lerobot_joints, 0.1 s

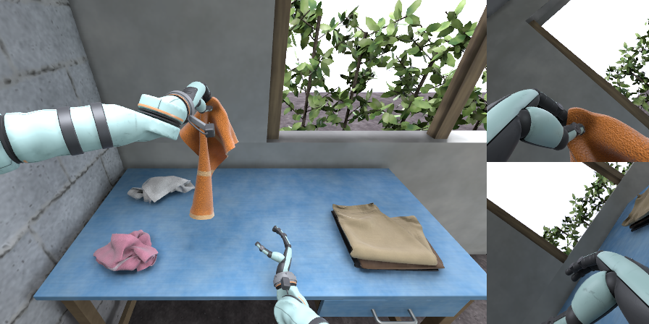R joints 27 6 -38 46 44 52 54, 577 -75 946, 68 68 26, 71 -71 0, 70, tips 13 -2 104, 18 81 105, 3 81 105. L joints 95 53 -81 92 31 -53 104, 665 94 1333, 73 -15 -67, -65 14 -74, 0, tips 22 -37 103, 17 -49 106, 7 -44 104. Torso joints 381. Base. Head 0 32. Camera 93 1 1533, 84 0 -54, 0 -100 0
{"right_j1.pos": 26.9, "right_j2.pos": 5.9, "right_j3.pos": -37.7, "right_j4.pos": 46.1, "right_j5.pos": 43.6, "right_j6.pos": 52.3, "right_j7.pos": 54.1, "right_grip.pos": 87, "right_thumb_x.pos": 12.5, "right_thumb_y.pos": -2.2, "right_thumb_z.pos": 104.3, "right_index_x.pos": 18.0, "right_index_y.pos": 80.6, "right_index_z.pos": 105.4, "right_middle_x.pos": 3.5, "right_middle_y.pos": 80.7, "right_middle_z.pos": 105.2, "left_j1.pos": 95.4, "left_j2.pos": 53.2, "left_j3.pos": -81.1, "left_j4.pos": 92.1, "left_j5.pos": 30.9, "left_j6.pos": -53.5, "left_j7.pos": 104.0, "left_grip.pos": 0, "left_thumb_x.pos": 22.0, "left_thumb_y.pos": -37.3, "left_thumb_z.pos": 102.7, "left_index_x.pos": 17.3, "left_index_y.pos": -49.4, "left_index_z.pos": 106.4, "left_middle_x.pos": 7.0, "left_middle_y.pos": -44.0, "left_middle_z.pos": 104.2, "t1.pos": 380.5, "forward.pos": 0.0, "left.pos": 0.0, "turn_left.pos": 0.0, "pan.pos": 0.0, "tilt.pos": 31.5}

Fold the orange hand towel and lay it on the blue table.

{"right_j1.pos": 26.9, "right_j2.pos": 5.9, "right_j3.pos": -37.7, "right_j4.pos": 46.2, "right_j5.pos": 43.6, "right_j6.pos": 52.3, "right_j7.pos": 54.1, "right_grip.pos": 87, "right_thumb_x.pos": 12.6, "right_thumb_y.pos": -1.9, "right_thumb_z.pos": 104.4, "right_index_x.pos": 18.0, "right_index_y.pos": 80.7, "right_index_z.pos": 105.4, "right_middle_x.pos": 3.5, "right_middle_y.pos": 80.9, "right_middle_z.pos": 105.2, "left_j1.pos": 95.4, "left_j2.pos": 53.2, "left_j3.pos": -81.1, "left_j4.pos": 92.1, "left_j5.pos": 30.9, "left_j6.pos": -53.5, "left_j7.pos": 104.0, "left_grip.pos": 0, "left_thumb_x.pos": 20.0, "left_thumb_y.pos": -71.5, "left_thumb_z.pos": 78.6, "left_index_x.pos": 15.6, "left_index_y.pos": -17.8, "left_index_z.pos": 88.0, "left_middle_x.pos": 3.9, "left_middle_y.pos": -33.0, "left_middle_z.pos": 97.4, "t1.pos": 380.5, "forward.pos": -0.1, "left.pos": 0.0, "turn_left.pos": 0.0, "pan.pos": 0.2, "tilt.pos": 31.6}
